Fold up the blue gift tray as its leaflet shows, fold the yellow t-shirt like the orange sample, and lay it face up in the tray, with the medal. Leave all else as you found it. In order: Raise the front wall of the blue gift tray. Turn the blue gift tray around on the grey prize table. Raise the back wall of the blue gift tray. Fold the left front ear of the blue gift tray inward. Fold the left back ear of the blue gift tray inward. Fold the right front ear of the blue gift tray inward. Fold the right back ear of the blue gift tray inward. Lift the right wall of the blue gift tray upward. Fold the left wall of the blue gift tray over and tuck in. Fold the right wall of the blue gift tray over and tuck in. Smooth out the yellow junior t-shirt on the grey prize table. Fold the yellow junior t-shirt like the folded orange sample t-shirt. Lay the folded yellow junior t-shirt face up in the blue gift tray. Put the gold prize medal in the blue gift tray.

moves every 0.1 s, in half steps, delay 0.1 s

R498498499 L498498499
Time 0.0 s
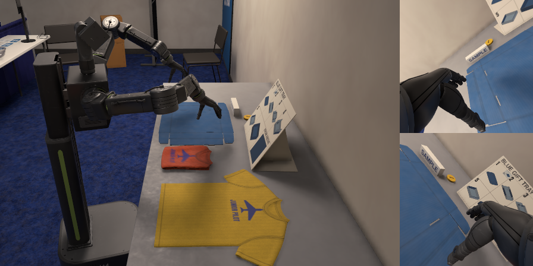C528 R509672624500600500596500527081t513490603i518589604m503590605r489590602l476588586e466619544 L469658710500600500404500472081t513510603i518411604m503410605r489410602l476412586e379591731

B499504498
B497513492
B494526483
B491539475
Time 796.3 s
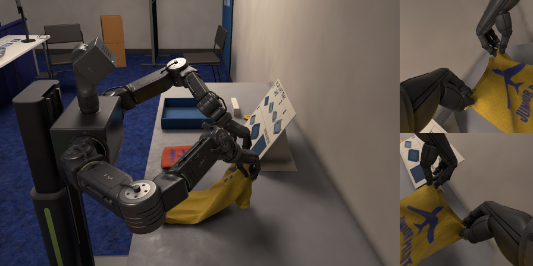C528 R537655479520598509588478543001t513533604i518547606m504546605r489540602l477541592e465626403 L536654512521597491411523539000t512470604i519458606m504457606r489462602l477460592e477609595

L492484501
hold
hold
R497500500
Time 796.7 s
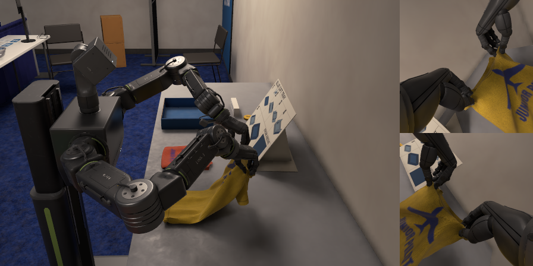C528 R536652480521597510587477543001t513533604i518547606m504546605r489540602l477541592e464625403 L535652512522597491411524538000t512470604i519458606m504457606r489462602l477460592e476607596

hold
hold
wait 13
R492478501501500496500 L493478502498502496500
R487458500504500493500 L487458503496502492500
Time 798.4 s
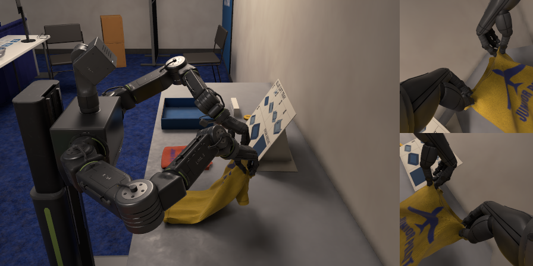C528 R536651479521597510587476543001t513533604i518547606m504546605r489540602l477541592e464625402 L535651512522597491411524539000t512470604i519458606m504457606r489462602l477460592e476607596

R482442500505500488500 L483442502495500491500e484476510
R480438502505500488500 L480440502495500491500e483474512
R482438500505500488500 L480440502495500491500e482474509
R483440502505500491500 L483440502496500489500
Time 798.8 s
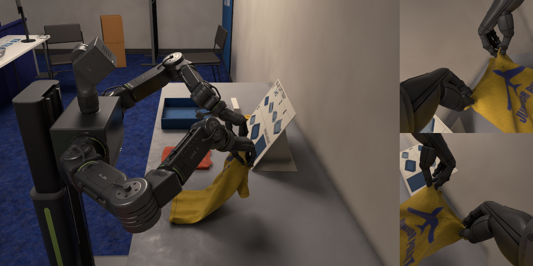C528 R534642479527595513586470542001t513533604i518548606m504546605r489540602l477541592e462623401 L533642512527595488413530538000t512470604i519458606m504457606r489462602l477460592e474604598

R482440500505500491500 L483440502496500489500
R482440500506500489500 L483438502496500489500
R482440500506498489500 L483438502495502491500
R482438500506498489500 L482438500495502491500
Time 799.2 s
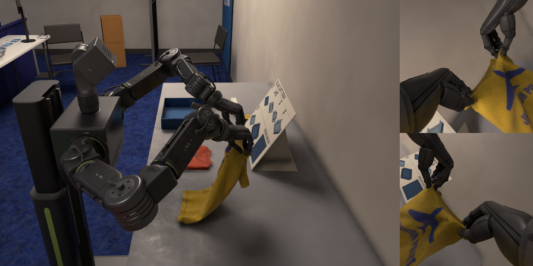C528 R531632479533593516584464541001t513533604i518548606m504546605r489540602l477541592e460621400 L530632512533593486415536537000t512470604i519457606m504457606r489462602l477460592e471600599

R482440500503500490500e490480497 L482440503495500491500
R482440500503500490500e488480495 L482440503495500488500
R482440500505500488500 L482440503495500488500
R483438502506500489500 L483440502495500491500e482478503
